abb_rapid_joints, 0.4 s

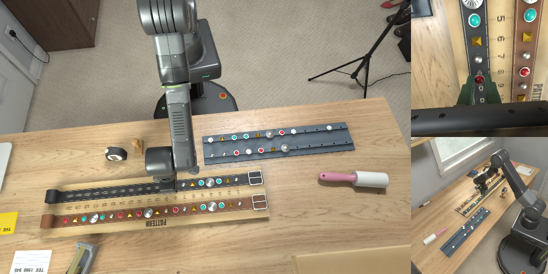R joints 9 56 77 0 47 -92, 601 -149 59, 0 0 -100, 99 -12 0, 17. Torso joints 450. Base. Camera 870 -47 928, -43 5 -90, 21 98 -5
MoveAbsJ [8.7,55.6,77.4,0.0,47.1,-91.6], vmax, fine, tool0;
g_MoveTo 17.4;
Set_torso [450.0];
Set_base [0.0,0.0,0.0];

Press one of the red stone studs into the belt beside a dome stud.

MoveAbsJ [8.7,57.1,77.4,0.0,45.5,-91.6], vmax, fine, tool0;
g_MoveTo 0.2;
Set_base [-0.1,0.3,0.0];
